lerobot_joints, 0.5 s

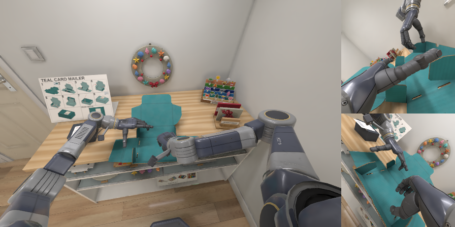R joints 33 81 -104 120 30 -71 80, 432 -29 914, 13 3 -99, 93 35 14, 42, tips 15 19 125, 21 75 126, 4 75 125, -13 76 121, -27 78 109. L joints 31 59 -64 47 116 -79 -90, 571 95 880, 1 -46 -89, -1 89 -46, 83, tips 123 -19 41, 26 -139 101, 4 -95 125, -13 -91 122, -33 -91 108. Torso joints 561. Base. Camera 117 -13 1429, 73 -11 -67, -15 -99 0
{"right_j1.pos": 32.7, "right_j2.pos": 80.8, "right_j3.pos": -104.4, "right_j4.pos": 120.4, "right_j5.pos": 29.8, "right_j6.pos": -71.2, "right_j7.pos": 80.0, "right_grip.pos": 43, "right_thumb_x.pos": 15.1, "right_thumb_y.pos": 18.6, "right_thumb_z.pos": 124.7, "right_index_x.pos": 20.8, "right_index_y.pos": 74.9, "right_index_z.pos": 125.6, "right_middle_x.pos": 4.1, "right_middle_y.pos": 75.3, "right_middle_z.pos": 125.5, "right_ring_x.pos": -12.8, "right_ring_y.pos": 75.7, "right_ring_z.pos": 121.5, "right_little_x.pos": -27.1, "right_little_y.pos": 78.1, "right_little_z.pos": 109.2, "left_j1.pos": 31.5, "left_j2.pos": 59.5, "left_j3.pos": -64.2, "left_j4.pos": 47.1, "left_j5.pos": 115.9, "left_j6.pos": -78.5, "left_j7.pos": -89.5, "left_grip.pos": 87, "left_thumb_x.pos": 123.3, "left_thumb_y.pos": -19.1, "left_thumb_z.pos": 41.3, "left_index_x.pos": 26.1, "left_index_y.pos": -139.5, "left_index_z.pos": 101.4, "left_middle_x.pos": 3.6, "left_middle_y.pos": -95.0, "left_middle_z.pos": 125.2, "left_ring_x.pos": -12.6, "left_ring_y.pos": -91.3, "left_ring_z.pos": 121.8, "left_little_x.pos": -32.7, "left_little_y.pos": -91.4, "left_little_z.pos": 108.3, "t1.pos": 561.3, "forward.pos": 0.0, "left.pos": 0.0, "turn_left.pos": 0.0}

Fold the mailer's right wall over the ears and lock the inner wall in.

{"right_j1.pos": 17.2, "right_j2.pos": 72.2, "right_j3.pos": -103.2, "right_j4.pos": 121.1, "right_j5.pos": 23.0, "right_j6.pos": -101.8, "right_j7.pos": 102.8, "right_grip.pos": 43, "right_thumb_x.pos": 15.2, "right_thumb_y.pos": 18.0, "right_thumb_z.pos": 124.9, "right_index_x.pos": 20.8, "right_index_y.pos": 75.0, "right_index_z.pos": 125.6, "right_middle_x.pos": 4.1, "right_middle_y.pos": 75.0, "right_middle_z.pos": 125.6, "right_ring_x.pos": -12.8, "right_ring_y.pos": 75.5, "right_ring_z.pos": 121.4, "right_little_x.pos": -27.1, "right_little_y.pos": 78.2, "right_little_z.pos": 109.2, "left_j1.pos": 31.4, "left_j2.pos": 59.3, "left_j3.pos": -64.2, "left_j4.pos": 46.9, "left_j5.pos": 115.9, "left_j6.pos": -78.5, "left_j7.pos": -89.8, "left_grip.pos": 87, "left_thumb_x.pos": 123.5, "left_thumb_y.pos": -19.0, "left_thumb_z.pos": 41.3, "left_index_x.pos": 26.0, "left_index_y.pos": -139.3, "left_index_z.pos": 101.6, "left_middle_x.pos": 3.6, "left_middle_y.pos": -95.1, "left_middle_z.pos": 125.1, "left_ring_x.pos": -12.0, "left_ring_y.pos": -91.0, "left_ring_z.pos": 121.5, "left_little_x.pos": -32.7, "left_little_y.pos": -91.6, "left_little_z.pos": 108.6, "t1.pos": 562.9, "forward.pos": -0.1, "left.pos": 0.0, "turn_left.pos": 0.0}
